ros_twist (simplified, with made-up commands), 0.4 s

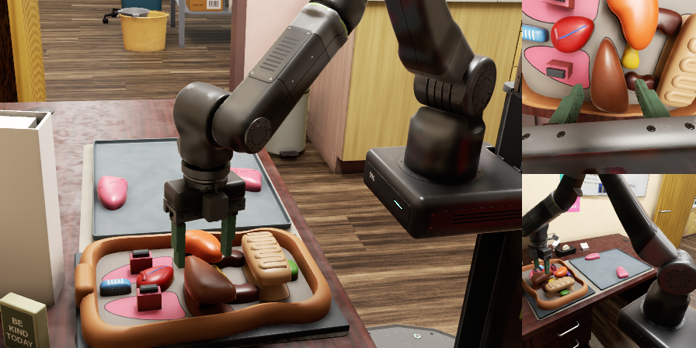R 587 245 853, 1 0 -100, -96 -26 -1, 67. Camera 750 1120 1401, -25 -87 -42, -97 25 5

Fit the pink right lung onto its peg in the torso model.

twist: {linear: {x: -0.055, y: -0.159, z: 0.012}, angular: {x: 0.00, y: 0.00, z: 0.30}}
gripper: {position: 0.088}
